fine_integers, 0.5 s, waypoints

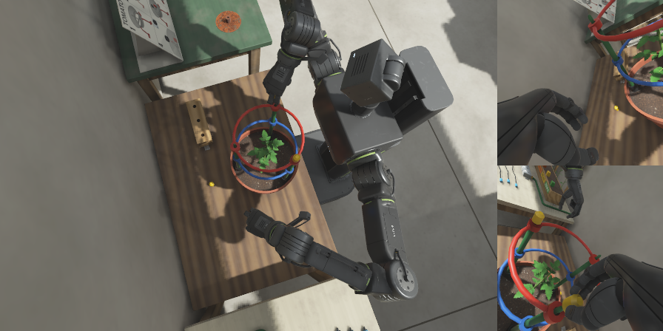R 294 -93 512, 0 -1 -100, 77 64 -1, 13, tips 13 27 104, 20 51 105, 6 54 105, -8 36 47, -18 35 43. L 451 231 422, 0 -1 -100, -64 77 0, 32, tips 13 -17 104, 20 -62 106, 5 -61 105, -8 -34 56, -18 -33 50. Base. Camera 491 260 1267, -7 -23 -97, -96 30 -1
29372,-9268,51197,13325,28408,-116,1315,1302,2667,10424,1991,5086,10464,556,5399,10458,-818,3555,4729,-1826,3474,4303,45108,23107,42220,10745,-29496,80,3184,1265,-1715,10426,2032,-6181,10558,519,-6139,10515,-838,-3360,5567,-1798,-3301,5004,0,0,0

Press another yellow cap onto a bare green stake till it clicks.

29172,-9352,48954,13323,28410,-115,0,1443,4319,9865,1882,4313,10254,502,4596,10145,-827,3525,4756,-1798,3476,4300,45122,23110,42214,10746,-29497,77,3180,1255,-1724,10426,2030,-6185,10556,446,-6183,10513,-846,-3341,5515,-1741,-3346,4927,-6,4,1
